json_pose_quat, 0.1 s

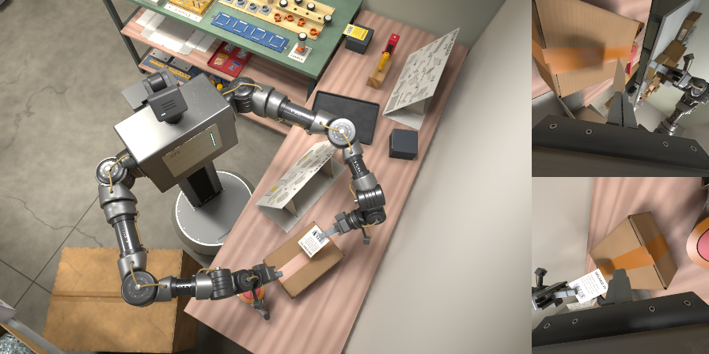R 620 0 976, 21 64 -74, -26 -69 -67, 0. L 612 214 1013, -26 -79 -56, 5 -59 81, 0. Base. Camera 753 -124 2342, -32 22 -92, 60 80 -2
{"right": {"position": [0.620, 0.000, 0.976], "rotation": [0.358, -0.918, 0.160, -0.053], "gripper": 0.000}, "left": {"position": [0.612, 0.214, 1.013], "rotation": [0.454, 0.881, -0.039, -0.127], "gripper": 0.000}, "base": [0.000, 0.000, 0.000]}

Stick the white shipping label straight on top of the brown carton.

{"right": {"rotation": [0.358, -0.918, 0.160, -0.052]}, "left": {"position": [0.630, 0.163, 0.992], "rotation": [0.459, 0.878, -0.063, -0.123]}}
